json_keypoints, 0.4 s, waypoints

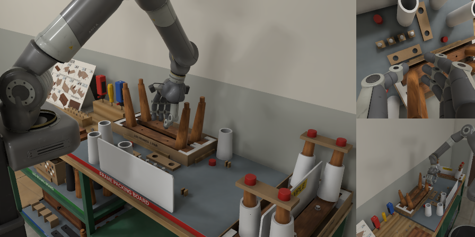R 557 37 994, -12 27 -96, 27 94 23, 29, tips 0 -28 176, 30 26 178, 0 25 178, -30 25 178. Base. Camera -206 -923 1515, 60 70 -39, 75 -66 0
{"arm": {"points": [571.5, 4.7, 1108.9, 549.9, 13.7, 988.7, 563.4, 59.8, 999.8], "thumb": [0.0, -27.7, 175.7], "index": [30.3, 26.4, 178.1], "middle": [0.0, 24.8, 178.4], "ring": [-30.3, 25.2, 178.2]}, "base": [0.0, 0.0, 0.000]}

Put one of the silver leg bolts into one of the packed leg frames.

{"arm": {"points": [504.4, 43.3, 1053.6, 481.1, 47.3, 933.8, 504.7, 84.7, 938.8], "thumb": [0.0, -26.2, 176.0], "index": [30.3, 24.2, 178.7], "middle": [0.0, 23.8, 177.9], "ring": [-30.3, 24.2, 177.8]}, "base": [-0.2, 0.0, 0.000]}
